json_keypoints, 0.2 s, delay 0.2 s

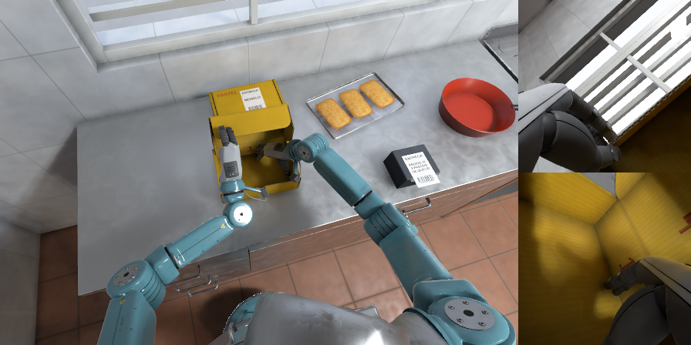R 578 -136 915, 3 1 -100, 75 66 3, 96, tips 15 -11 122, 21 104 125, 4 107 125. L 597 1 1124, 97 -4 -24, -24 0 -97, 3, tips 15 -39 124, 20 -56 126, 4 -57 125. Base. Camera 147 39 1777, 43 -13 -89, -26 -97 1
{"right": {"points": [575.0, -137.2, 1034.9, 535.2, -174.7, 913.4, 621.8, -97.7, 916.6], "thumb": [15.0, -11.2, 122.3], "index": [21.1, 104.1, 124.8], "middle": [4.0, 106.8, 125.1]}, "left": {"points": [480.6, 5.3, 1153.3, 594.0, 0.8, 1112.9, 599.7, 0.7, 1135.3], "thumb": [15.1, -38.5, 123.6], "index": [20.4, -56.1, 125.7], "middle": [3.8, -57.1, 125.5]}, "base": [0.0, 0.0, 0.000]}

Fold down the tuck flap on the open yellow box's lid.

{"right": {"points": [575.9, -138.4, 1019.0, 536.2, -174.4, 899.0, 615.9, -103.1, 899.0], "thumb": [13.8, -6.7, 123.4], "index": [21.1, 106.0, 124.7], "middle": [3.9, 101.7, 127.2]}, "left": {"points": [487.9, 4.4, 1123.6, 598.3, 0.1, 1073.8, 607.9, -0.2, 1106.8], "thumb": [14.9, -30.3, 123.6], "index": [19.5, -64.6, 124.8], "middle": [4.5, -64.9, 124.5]}, "base": [0.1, 0.0, 0.000]}
